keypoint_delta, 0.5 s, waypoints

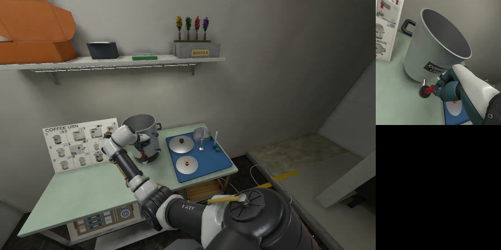R -261 537 509, 0 100 0, 13 0 99, 0, tips 15 40 125, 17 52 126, 6 43 74, -10 40 66, -21 39 59. Base. Head -46 35. Camera 747, 1 58 82, 100 -1 0

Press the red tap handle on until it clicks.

R500506503t501504498i501494498m500500495r500501496l500501497 B500500500 E501500
